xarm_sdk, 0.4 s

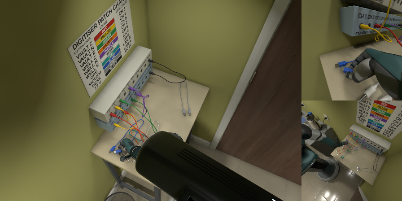R 202 597 864, -34 49 -80, 82 58 1, 2, tips 16 35 124, 16 59 125, 7 45 63. Base. Camera -107 192 2004, 49 29 -82, 46 -89 -4
arm.set_servo_cartesian([202.4, 596.5, 864.1, 179.4, -36.5, 125.6])
arm.set_gripper_position(19)
arm.move_thumb(15.6, 34.8, 123.8)
arm.move_index(16.1, 58.7, 125.5)
arm.move_middle(6.5, 45.1, 62.6)
base.move(0.0, 0.0, 0.0)

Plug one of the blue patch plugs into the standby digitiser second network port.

arm.set_servo_cartesian([202.2, 595.4, 859.8, 179.7, -50.7, 117.6])
arm.set_gripper_position(0)
arm.move_thumb(16.9, 44.0, 120.9)
arm.move_index(17.5, 48.4, 122.1)
arm.move_middle(6.5, 45.1, 62.5)
